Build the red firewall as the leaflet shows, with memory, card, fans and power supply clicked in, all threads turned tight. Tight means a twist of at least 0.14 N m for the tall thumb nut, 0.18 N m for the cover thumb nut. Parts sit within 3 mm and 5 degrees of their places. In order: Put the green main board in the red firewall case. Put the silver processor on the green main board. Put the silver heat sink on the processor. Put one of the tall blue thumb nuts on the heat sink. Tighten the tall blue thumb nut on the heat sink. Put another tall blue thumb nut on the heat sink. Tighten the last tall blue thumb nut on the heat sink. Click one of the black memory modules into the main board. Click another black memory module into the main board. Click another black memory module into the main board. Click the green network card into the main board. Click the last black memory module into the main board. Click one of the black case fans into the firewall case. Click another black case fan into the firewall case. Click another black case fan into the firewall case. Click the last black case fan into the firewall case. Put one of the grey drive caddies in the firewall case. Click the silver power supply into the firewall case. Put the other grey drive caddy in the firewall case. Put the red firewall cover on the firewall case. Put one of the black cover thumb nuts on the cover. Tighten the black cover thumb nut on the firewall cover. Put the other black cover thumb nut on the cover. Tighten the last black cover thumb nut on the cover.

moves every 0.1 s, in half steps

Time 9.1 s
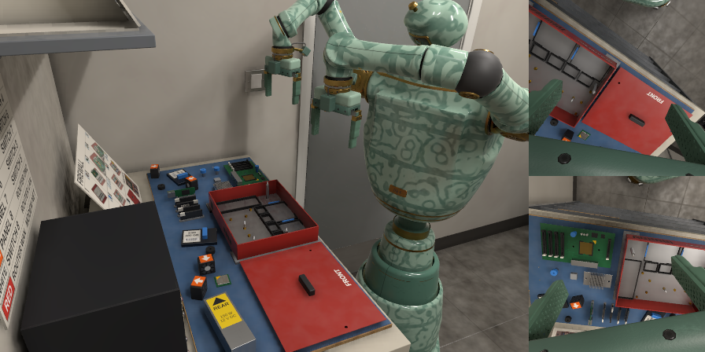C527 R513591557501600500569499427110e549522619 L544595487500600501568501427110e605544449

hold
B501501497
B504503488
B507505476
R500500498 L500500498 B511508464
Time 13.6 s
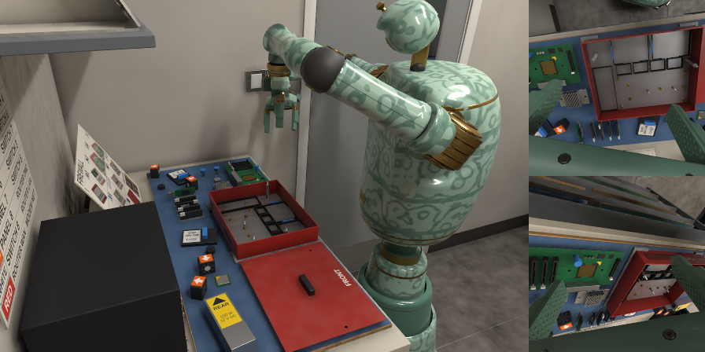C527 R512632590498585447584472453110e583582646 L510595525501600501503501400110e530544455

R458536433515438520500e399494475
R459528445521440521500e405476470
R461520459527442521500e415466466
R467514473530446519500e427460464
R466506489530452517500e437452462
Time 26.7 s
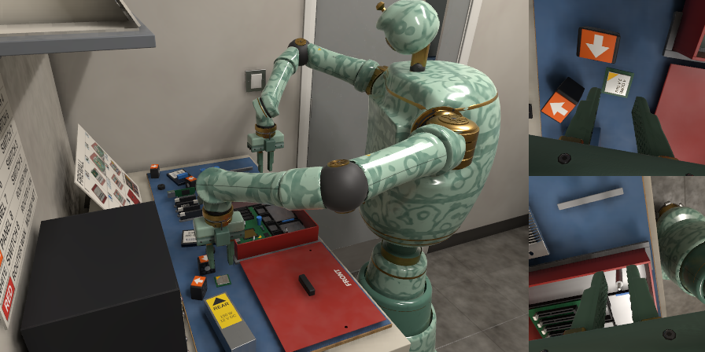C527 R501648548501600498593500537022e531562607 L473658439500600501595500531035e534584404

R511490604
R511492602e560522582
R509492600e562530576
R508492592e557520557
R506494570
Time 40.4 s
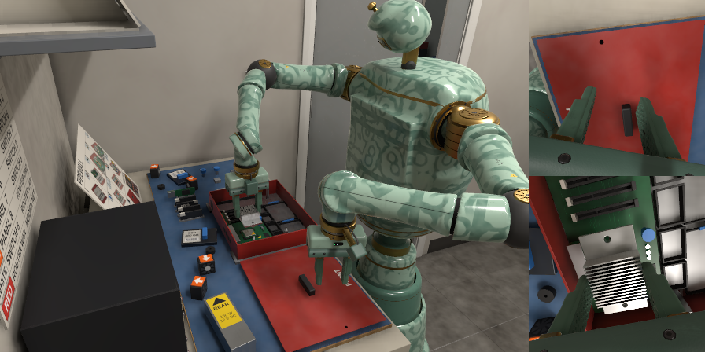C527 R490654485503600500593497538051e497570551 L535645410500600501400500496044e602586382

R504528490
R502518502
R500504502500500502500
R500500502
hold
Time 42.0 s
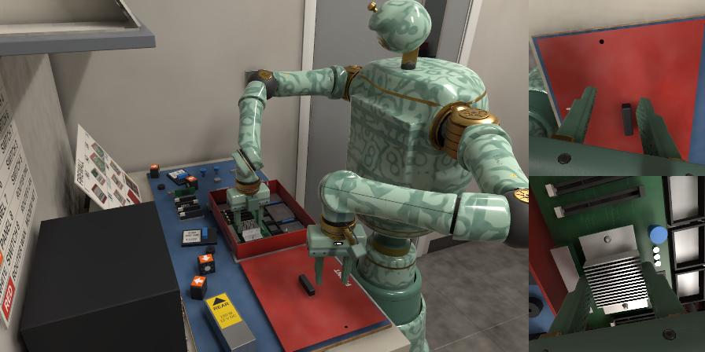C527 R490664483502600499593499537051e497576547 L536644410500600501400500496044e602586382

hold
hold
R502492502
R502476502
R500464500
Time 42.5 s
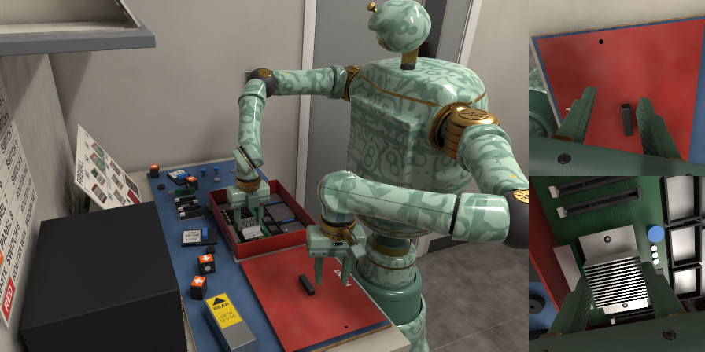C527 R490661483502600499593498537051e497575548 L535645410500600501400500496044e602586382

R502468500
R502482500
hold
hold
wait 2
R500500502
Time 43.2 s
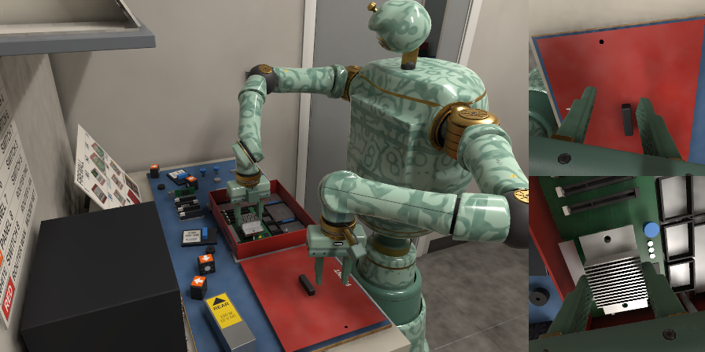C527 R490658483502600499593498537051e497573549 L535645410500600501400500496044e602586382

R500504502
R500510500
R500514500
R502518500
R502520502
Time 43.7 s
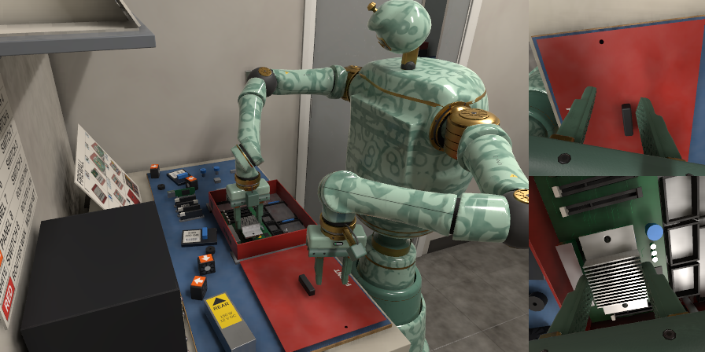C527 R490662483502600499593498537051e497575548 L535645410500600501400500496044e602586382

R502520500
R500518500
hold
R500502502
hold
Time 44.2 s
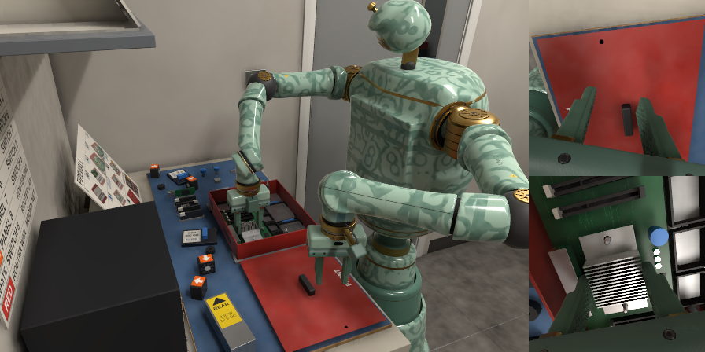C527 R490665484502600499593498537051e497577548 L535645410500600501400500496044e602586382

hold
R500500500502500500510
R500500500502500500506
hold
hold
hold
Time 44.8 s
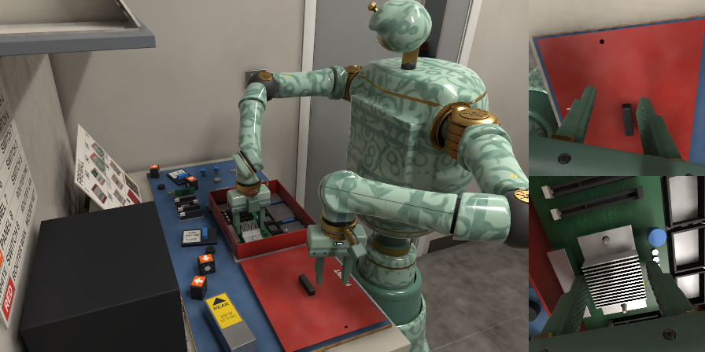C527 R490665484502600500593498537061e497577547 L536645410500600501400500496044e602586382

hold
hold
R502500500
R502490500
R502476500
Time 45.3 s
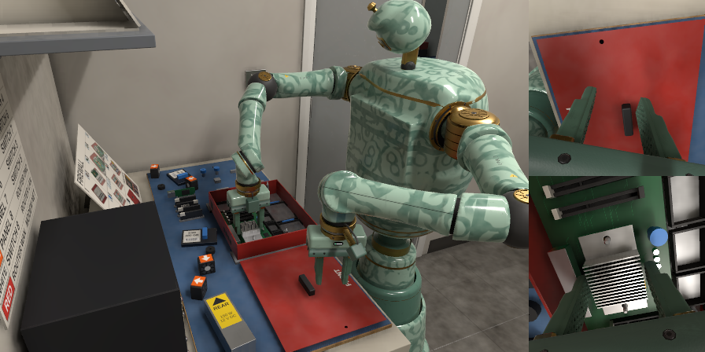C527 R490665484502600500593498537057e497577547 L535645410500600501400500496044e602586382

R494460512498496500500
R485454532500488500500e493466538
R475460557500480500500e489472556
R464476579500470498500e486488576
R456490591500466498480e488502586
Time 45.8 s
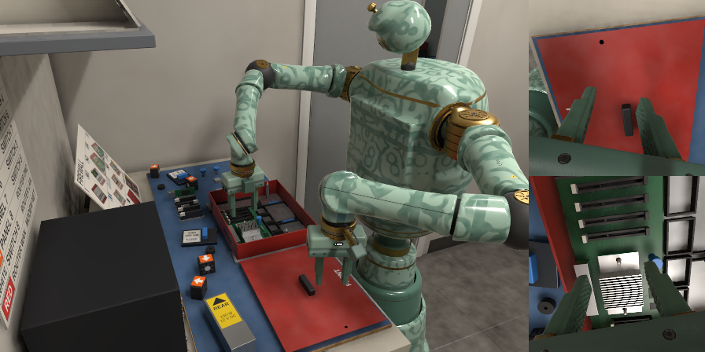C527 R484655495502600499587499550057e495571560 L535645410500600501400500496044e602586381

R454494595500464500500e494504590
R456496595500464500500
R456496595500464500500
R454498595500464500500
R454498595502464500500
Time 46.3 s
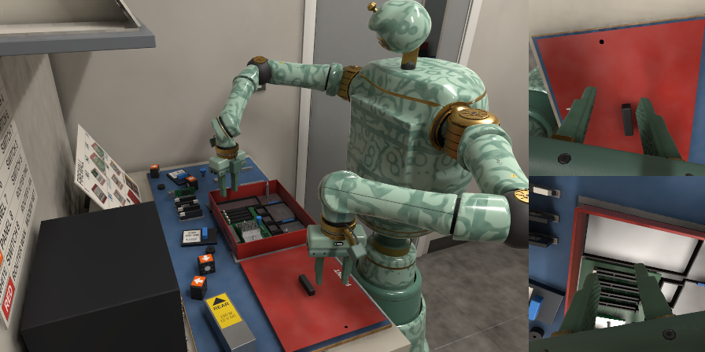C527 R472654520502600498565500576037e495574584 L535645410500600501400500496044e602586382

R456496593502464500500
R456496595500464500500
R456496595500464500500e519506558
R454498595500464500500
R454496593500464500500
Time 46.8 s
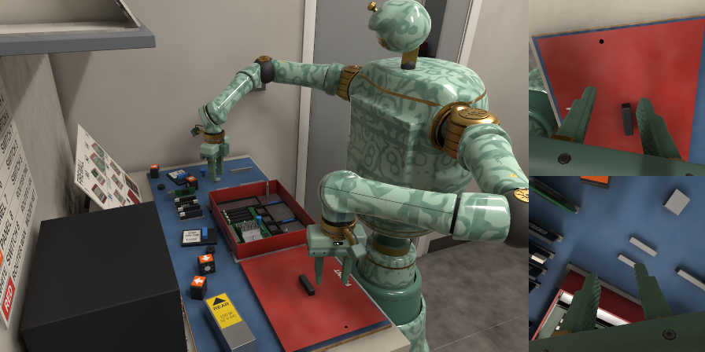C527 R459654545501600498536501593037e500576601 L535645410500600501400500496044e602586382

R456498595500464500500
R456496593500464500500
R456496595502464500500
R458500587502466502500
R462510577500470502500
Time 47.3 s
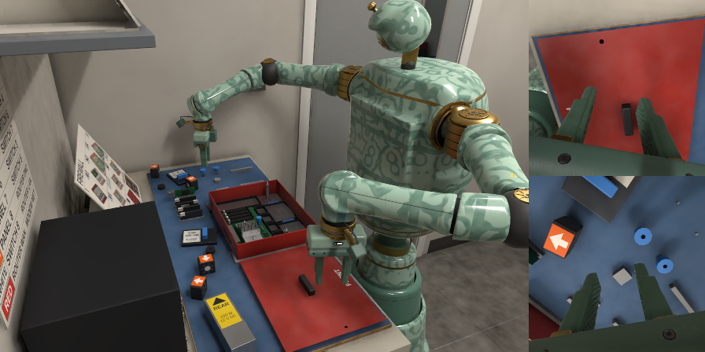C527 R446653570501600498504501600037e504581610 L535645410500600501400500496044e602586382

R473520555500478500500e502510502
R487530530500488500500
R496526508
hold
R500500500
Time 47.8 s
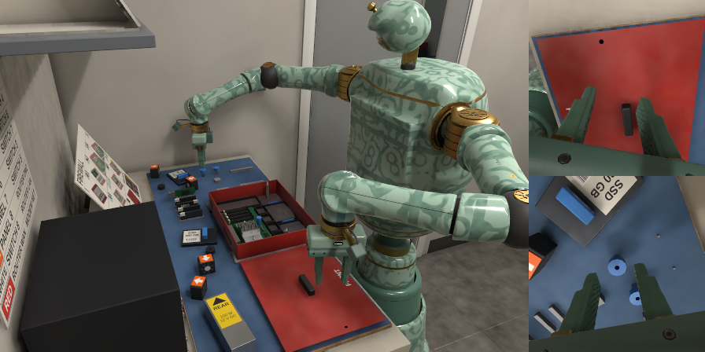C527 R442659578501600498493502600037e504584610 L535645410500600501400500496044e602586382

hold
hold
R502510500
R502520500
R502528500
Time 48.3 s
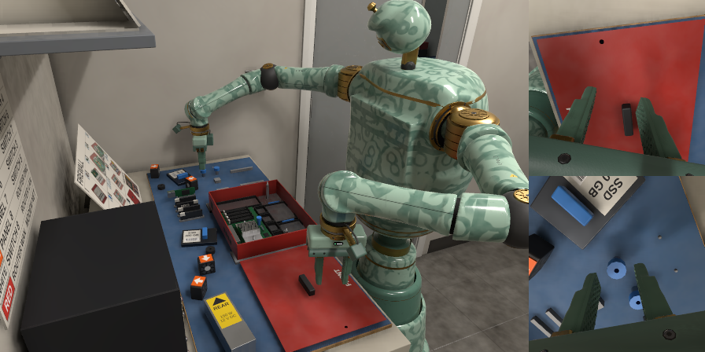C527 R442662578501600498493502600037e504585610 L535645410500600501400500496044e602586382

R500530500
R502524500
R502516500
hold
hold
